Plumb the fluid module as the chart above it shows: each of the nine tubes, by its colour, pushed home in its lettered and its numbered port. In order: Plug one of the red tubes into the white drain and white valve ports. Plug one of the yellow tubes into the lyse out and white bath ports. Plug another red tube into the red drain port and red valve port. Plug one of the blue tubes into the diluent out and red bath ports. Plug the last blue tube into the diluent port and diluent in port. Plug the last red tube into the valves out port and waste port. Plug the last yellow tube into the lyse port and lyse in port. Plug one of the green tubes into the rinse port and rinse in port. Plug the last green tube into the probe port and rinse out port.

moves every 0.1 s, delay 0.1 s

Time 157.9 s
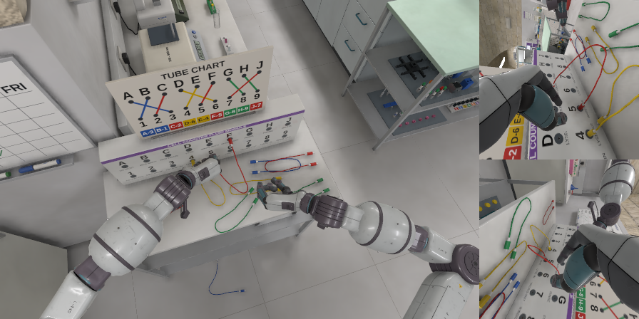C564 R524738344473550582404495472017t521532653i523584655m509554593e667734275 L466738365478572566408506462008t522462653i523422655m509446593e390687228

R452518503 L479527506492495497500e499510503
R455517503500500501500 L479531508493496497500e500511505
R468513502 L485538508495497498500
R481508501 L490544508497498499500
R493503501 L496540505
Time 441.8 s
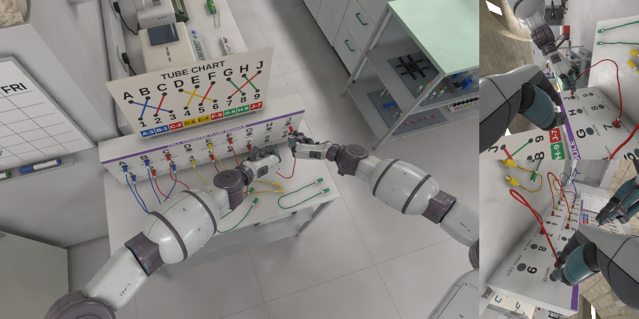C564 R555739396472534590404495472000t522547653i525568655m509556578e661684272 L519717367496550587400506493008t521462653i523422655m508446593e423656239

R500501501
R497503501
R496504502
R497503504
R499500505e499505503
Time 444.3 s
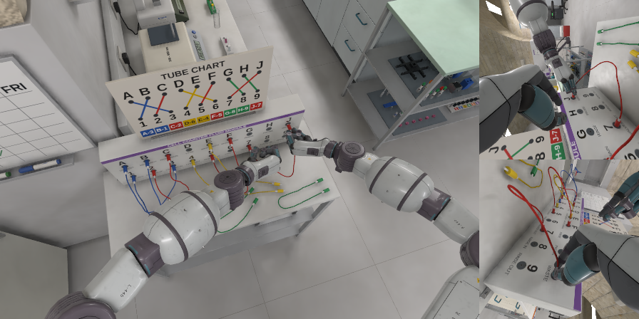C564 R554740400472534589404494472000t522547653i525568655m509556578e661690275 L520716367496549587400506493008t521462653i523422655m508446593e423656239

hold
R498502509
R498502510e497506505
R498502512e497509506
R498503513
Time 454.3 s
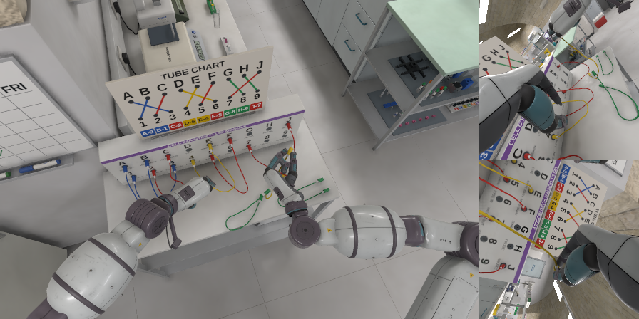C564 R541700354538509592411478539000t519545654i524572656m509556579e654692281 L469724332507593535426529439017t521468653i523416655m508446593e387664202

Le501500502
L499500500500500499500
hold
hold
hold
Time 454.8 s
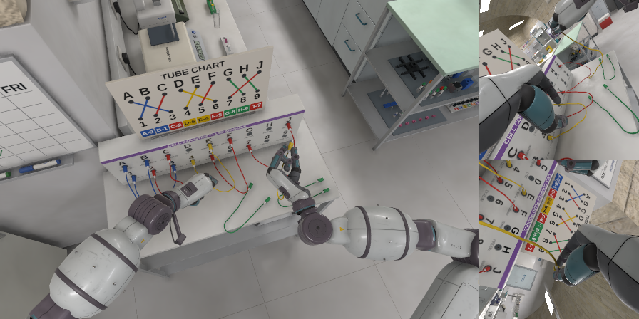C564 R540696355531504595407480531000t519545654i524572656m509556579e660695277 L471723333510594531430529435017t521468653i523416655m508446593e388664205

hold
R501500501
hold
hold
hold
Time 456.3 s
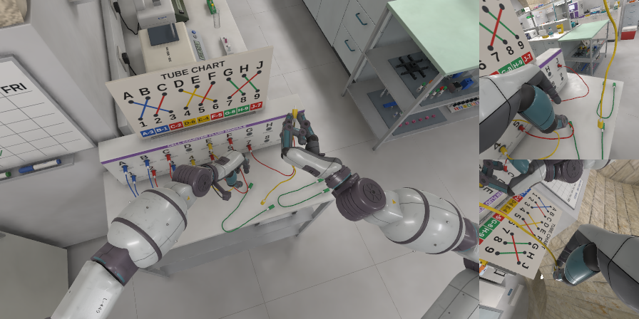C564 R538648356489488599401490488000t519545654i524572656m509556579e668694269 L506727349537593495461510409017t521468653i523416655m508446593e424648232

R499447501506486497500e494493504 L536504519487490490500e545491523
R499457501505489498500e492495506 L529504515490491492500e538494518
R499474500503493499500e494497505 L517502509494495495500e523496509
Le508498503
R499499499
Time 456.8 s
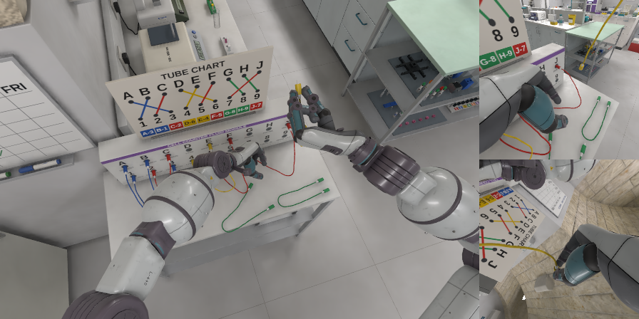C564 R537630356473483595404494471000t519545654i524572655m509556579e666692271 L519728355548587486472499404017t521468653i523416655m508446593e440645240

Rt502510497i502491497
Rt501507498i501494498
Rm500499501
Rm500499502
hold
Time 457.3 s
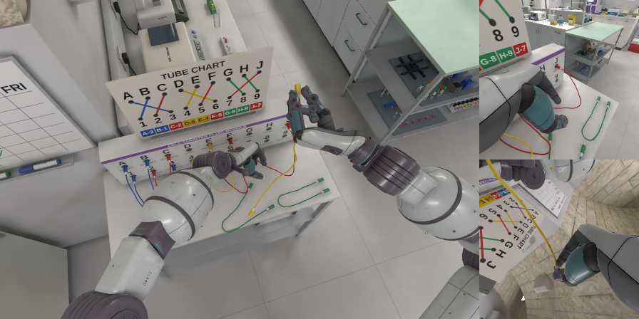C564 R537630356473483595404494472000t519545654i524573655m509555580e666692271 L519728355548587486472500404017t521468653i523416655m508446593e439645240

hold
hold
L507501499
L509501499
hold
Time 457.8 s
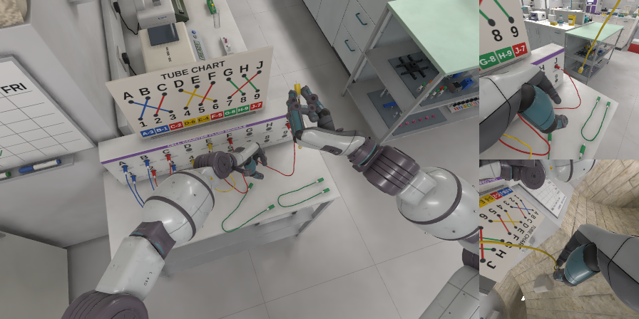C564 R537630356473483595404494472000t519545654i524573655m509555581e666692271 L521728354548587486472500404017t521468653i523416655m508446593e440645240

hold
hold
hold
hold
hold
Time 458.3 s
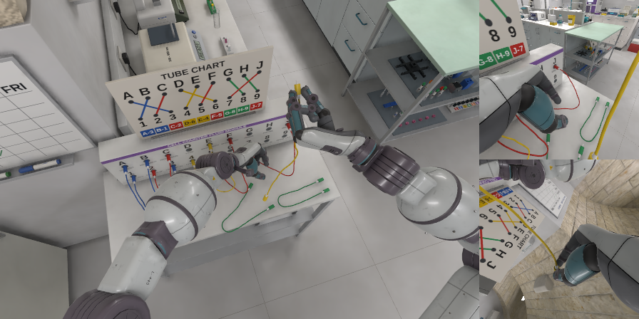C564 R537630356473483595404494472000t519545654i524573655m509555581e666692271 L521728354548587486472500404017t521468653i523416655m508446593e440644240

hold
L504502498505499493500
L509505497510498486500
L510508496513498481500
L511508497514498480500
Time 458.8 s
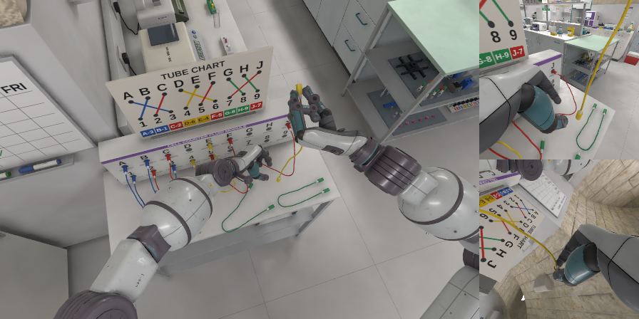C564 R537630355473483595404494471000t519545654i524573655m509555581e666692271 L525729354561579496475515404017t521468653i523416655m508446593e427654241

R499500501 L510507498513497482500
L509506498510497485500
L505502498506499490500
L502501499
hold
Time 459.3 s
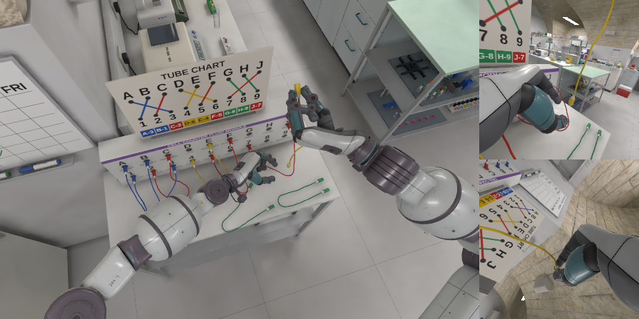C564 R537630356473483595404494472000t519545654i524573655m509555581e666692271 L528730354576565509483533407017t521468653i523416655m508446593e409678243

hold
L500500500500500500500
hold
L496499499498500505500
L491498497494501512500
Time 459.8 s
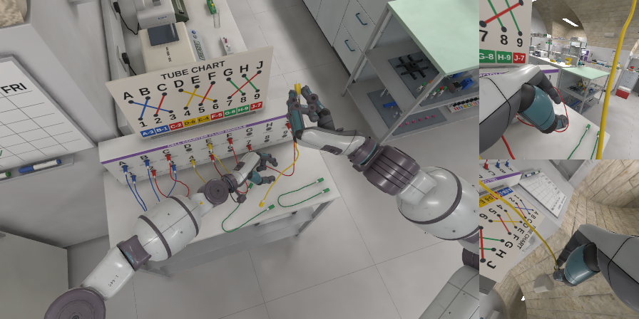C564 R537630356473483595404494472000t519545654i524573655m509555581e666692271 L528731353575566508482531407017t521468653i523416655m508446593e410676243

L487495496491502518500
L483495495488502522500
L487496495489502522500e561435488
L497497495492501515500e542462494
L503501497e520485499
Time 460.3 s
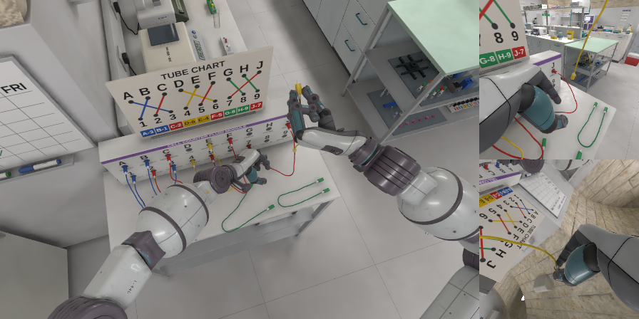C564 R538629355473483595404494472000t519545654i524573655m509555581e666692271 L522730350551586494473509404017t521468653i523416655m508446593e433646237

L501501500499500503500e508496501
Le503499500
hold
hold
hold
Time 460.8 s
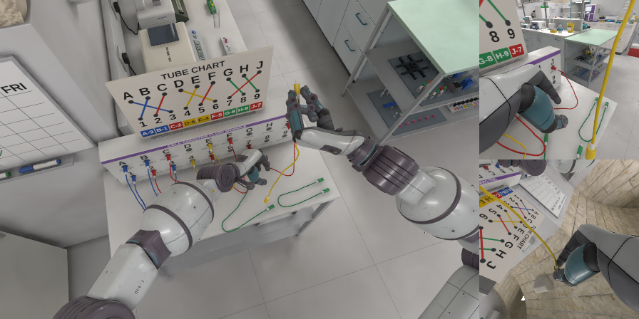C564 R537630356473483595404494472000t519545654i524573655m509555581e666692271 L522730350549587493472508404017t521468653i523416655m508446593e434645237

hold
L500501500
hold
hold
hold
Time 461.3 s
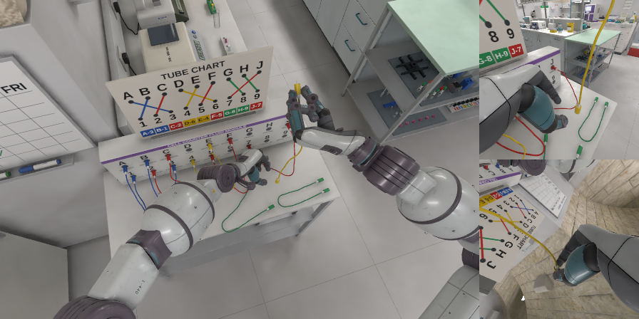C564 R537630356473483595404494472000t519545654i524573655m509555581e666692271 L522730350549587493472508404017t521468653i523416655m508446593e435645237

hold
L496496500496500499500
L492493500494501498500
L494493500495501498500
hold
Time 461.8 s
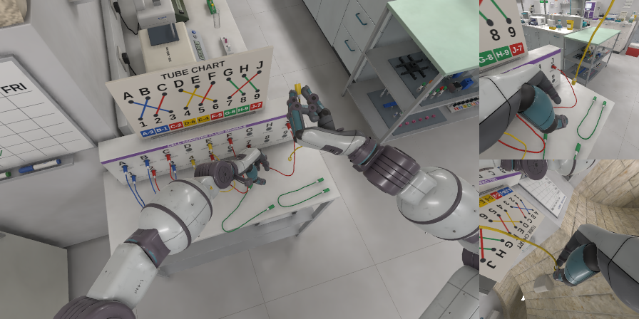C564 R537630356473483595404494472000t519545654i524573655m509555581e666692271 L520728350551585487472503404017t521468653i523416655m508446593e434646238

L500499500
hold
L500500500
hold
hold
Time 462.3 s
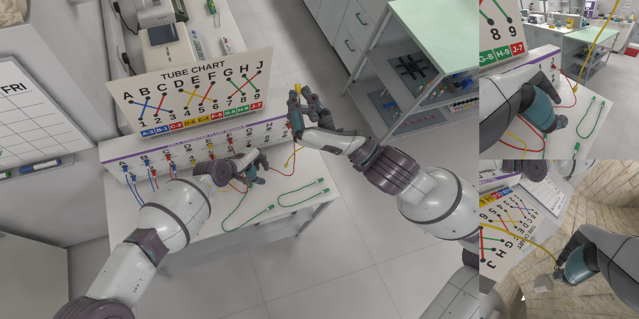C564 R537630356473483595404494472000t519545654i524573655m509555581e666692271 L521728350551585487472502404017t521468653i523416655m508446593e434646238

hold
L500500499
hold
hold
hold
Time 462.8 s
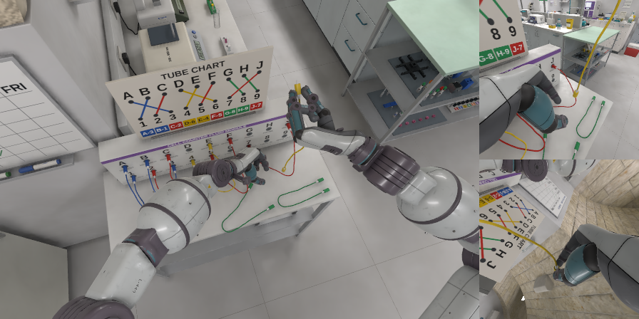C564 R537630356473483595404494472000t519545654i524573655m509555581e666692271 L520728349551585487472502404017t521468653i523416655m508446593e434645237

hold
L500500503
L501500518500500505500
L503501532500500509500
L506500527501500508500
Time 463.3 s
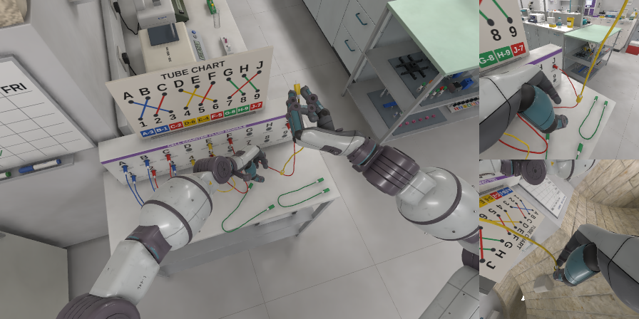C564 R536629355473483595404494472000t519545654i524573655m509555581e666692271 L520728356546588487471501404017t521468653i523416655m508446593e441645241

L504501512
hold
L497499498500499500500
L499499499
hold
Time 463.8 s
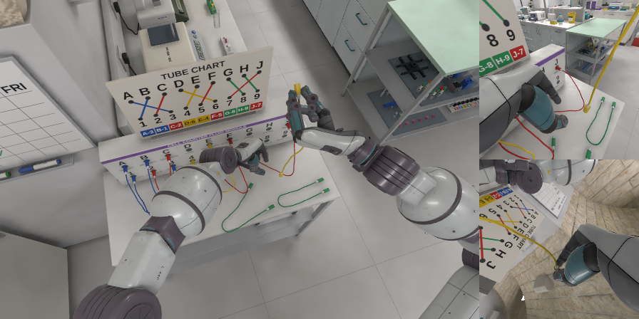C564 R537629355473483595404494471000t519545654i524573655m509555581e666692271 L521728358543589488472500404017t521468653i523416655m508446593e445645243

hold
hold
L484502494505500495500
L472504489509501491500
L478505486508500491500
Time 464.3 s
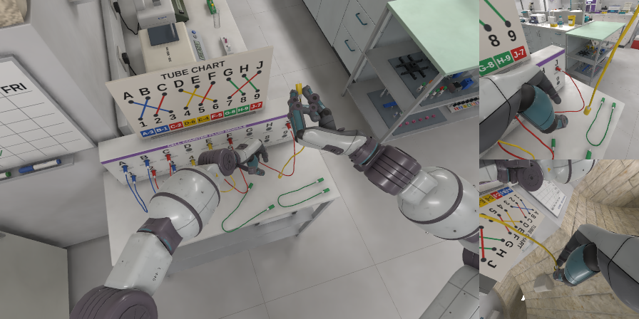C564 R538630356473483595404494472000t519545654i524573655m509555581e666692271 L517729357548588493472507404017t521468653i523416655m508446593e435647240

L497502486505500493500
L509501491
L508501497501500499500
hold
L499500500
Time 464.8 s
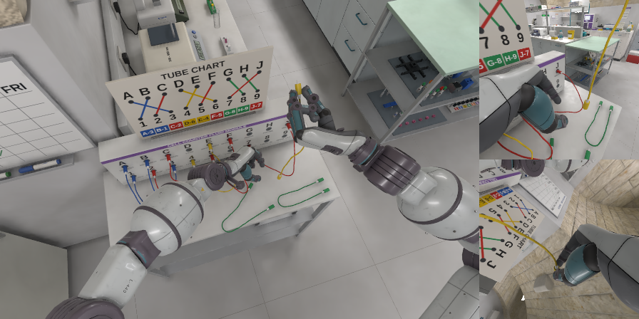C564 R538630356473483595404494472000t519545654i524573655m509555581e666692271 L517729353553585497472514405017t521468653i523416655m508446593e428650238

hold
hold
L500500500
L500500501
hold
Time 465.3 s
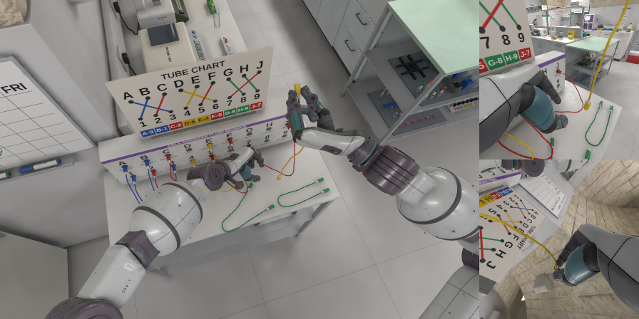C564 R537630356473483595404494472000t519545654i524573655m509555581e666692271 L517729354553585497473514405017t521468653i523416655m508446593e427650238

L499500500
hold
hold
hold
L500500500497500503500
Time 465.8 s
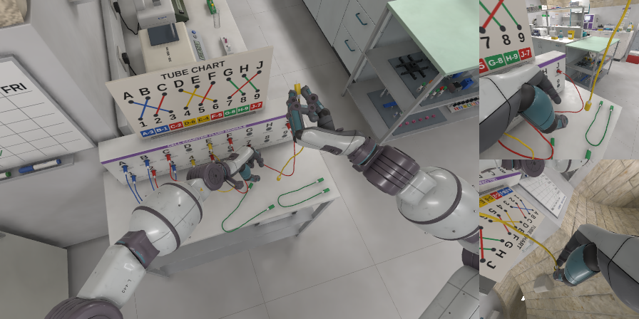C564 R537630356473483595404494472000t519545654i524573655m509555581e666692271 L516729354553585497473514405017t521468653i523416655m508446593e427650237

L500499499494500506500
L501499500494501507500
L501500500494501507500e519491504
L499501501
hold
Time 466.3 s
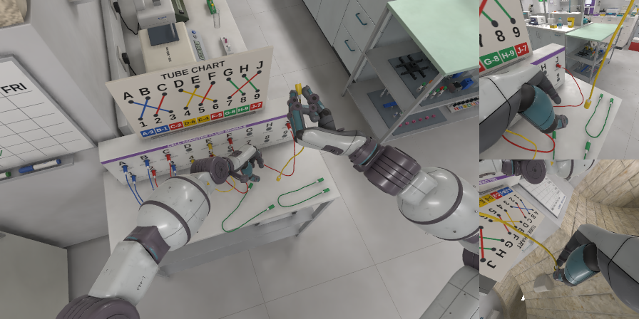C564 R537629356473483595404494472000t519545654i524573655m509555581e666692271 L516729353545589489471503404017t521468653i523416655m508446593e436645238

hold
hold
hold
hold
L500499498501500499500
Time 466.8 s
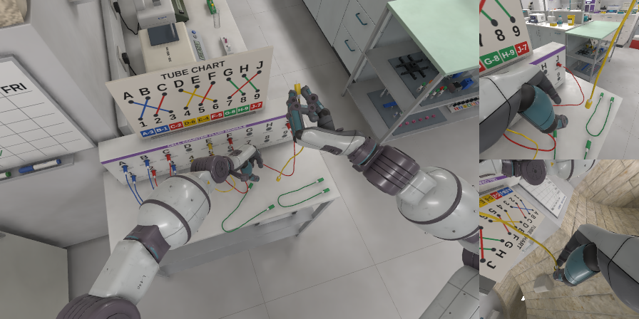C564 R537630356473483595404494472000t519545654i524573655m509555581e666692271 L516730353545589489471502404017t521468653i523416655m508446593e436645239

L500499497501499498500
hold
hold
hold
hold
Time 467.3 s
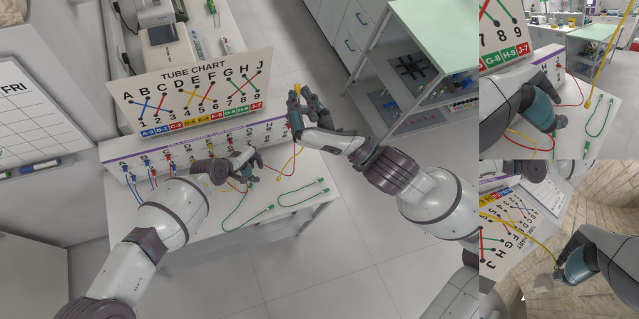C564 R537630356473483595404494472000t519545654i524573655m509555581e666692271 L516729352546588490472504404017t521468653i523416655m508446593e435645238

L500500500
hold
L501500500
hold
hold
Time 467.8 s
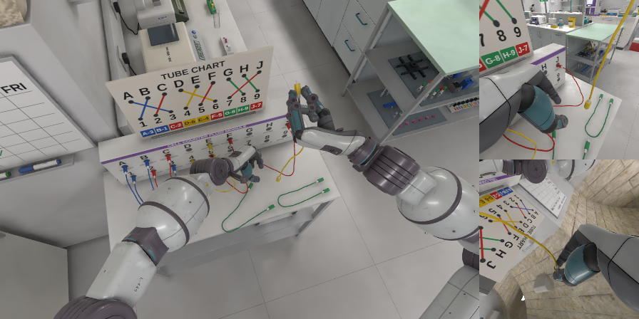C564 R537630356473483595404494472000t519545654i524573655m509555581e666692271 L516729352546588490472504404017t521468653i523416655m508446593e435645238

hold
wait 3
L500500500499500500500
hold
hold
L501501501
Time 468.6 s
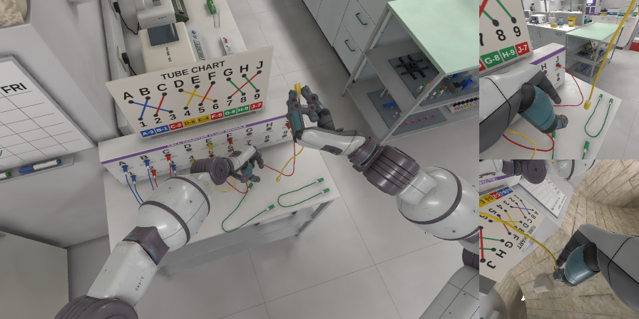C564 R537630356473483595404494472000t519545654i524573655m509555581e666692271 L516729353546588489472503404017t521468653i523416655m508446593e436645238

L502501503499501501500
hold
L501501501499500501500
L500500500
hold
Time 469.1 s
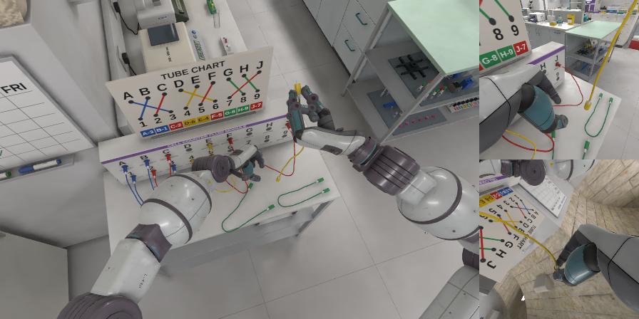C564 R537630356473483595404494472000t519545654i524573655m509555581e666692271 L517730353545588488471501404017t521468653i523416655m508446593e437645239

hold
hold
L499500498503500498500
L497499495505500496500
L496499495
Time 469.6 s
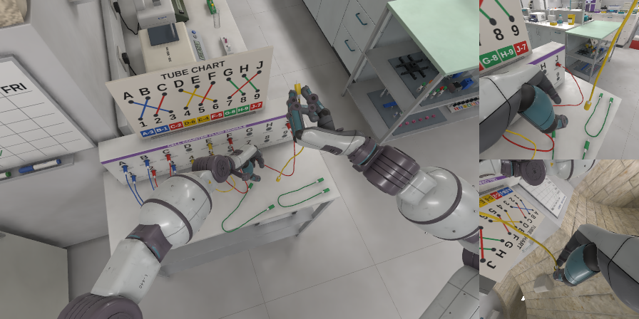C564 R537630356473483595404494472000t519545654i524573655m509555581e666692271 L517730353546588489471503404017t521468653i523416655m508446593e436645239

hold
hold
hold
hold
hold
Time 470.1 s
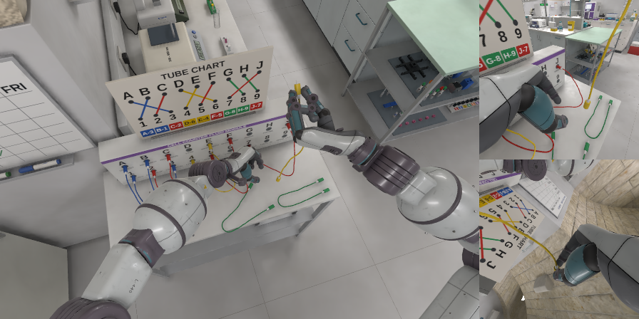C564 R537630356473483595404494472000t519545654i524573655m509555581e666692271 L516729352548587491472506404017t521468653i523416655m508446593e432646237

hold
hold
L502499500501500499500
L507498502502501498500e500502501
L511496503503501496500e499504503
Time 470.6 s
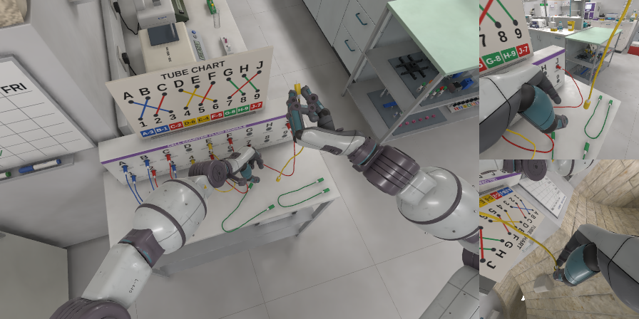C564 R537630356473483595404494472000t519545654i524573655m509555581e666692271 L517729352549587492472507404017t521468653i523416655m508446593e432647237

L516494505505501495500e498507505
L519493506506501493500e494510506
L521492507507502492500e494513508
L522489508508501491500e492515508
L523488510509500491500e490518509
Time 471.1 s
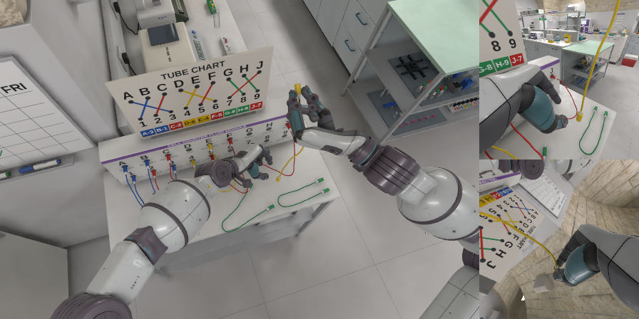C564 R537630356473483595404494472000t519545654i524573655m509555581e666692271 L526725355557582499470520407017t521468653i523416655m508446593e430651241

L523488511510498491500e488521510
L520487513510496491500e487523510
L516488513509495492500e487525510
L513489513507494493500e487527511
L510492513506493494500e486529511
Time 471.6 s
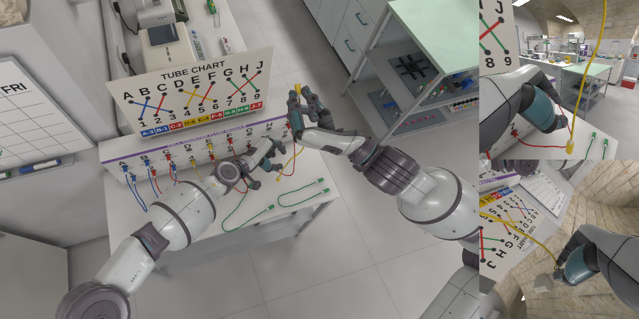C564 R537630356473483595404494472000t519545654i524573655m509555581e666692271 L536719361567573513478536410017t521468653i523416655m508446593e427659245

L506495512504491495500e486530511
L502500510502491498500e486531510
L500505507499492500500e486531508
L498509504497493501500e487532508
L497513500495495503500e487532507
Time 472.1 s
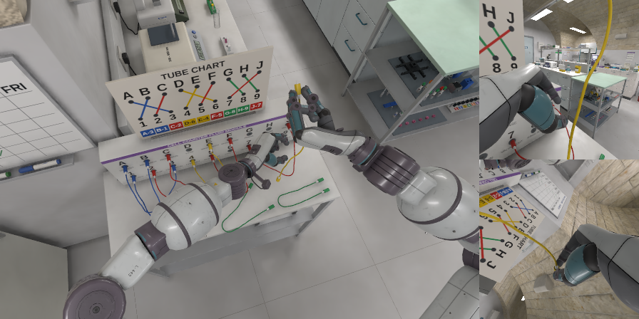C564 R537630356473483595404494472000t519545654i524573655m509555581e666692271 L538718367568569526494541409017t521468653i523416655m508446593e420675250

L495514496493497505500e487532506
L494515492491498506500e490525504
L492515490490500507500e492519502
L490512489490501509500e496512502
L488509489490503510500e496508500
